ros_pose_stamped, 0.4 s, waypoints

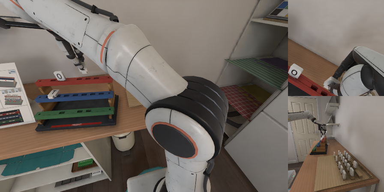R 574 306 260, 13 -2 -99, 98 -13 14, 0, tips 21 52 177, 23 81 178, 9 64 92, -14 60 81, -31 59 74. Base. Camera 22 138 498, 73 -18 -66, -23 -97 0
pose: {position: {x: 0.5744, y: 0.3063, z: 0.2602}, orientation: {x: 0.751, y: 0.657, z: 0.046, w: 0.050}}
gripper: {position: 0.0000}
thumb: {thumb_x: 0.0213, thumb_y: 0.0519, thumb_z: 0.1765}
index: {index_x: 0.0227, index_y: 0.0807, index_z: 0.1780}
middle: {middle_x: 0.0094, middle_y: 0.0636, middle_z: 0.0920}
ring: {ring_x: -0.0141, ring_y: 0.0598, ring_z: 0.0815}
little: {little_x: -0.0308, little_y: 0.0585, little_z: 0.0742}
base: {forward: 0.0000, left: 0.0000, turn_left: 0.000}

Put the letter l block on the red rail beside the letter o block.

pose: {position: {x: 0.5664, y: 0.3381, z: 0.2444}, orientation: {x: 0.752, y: 0.656, z: 0.045, w: 0.045}}
thumb: {thumb_x: 0.0221, thumb_y: 0.0587, thumb_z: 0.1746}
index: {index_x: 0.0235, index_y: 0.0746, index_z: 0.1762}
middle: {middle_x: 0.0093, middle_y: 0.0637, middle_z: 0.0919}
ring: {ring_x: -0.0142, ring_y: 0.0593, ring_z: 0.0816}
little: {little_x: -0.0300, little_y: 0.0582, little_z: 0.0750}
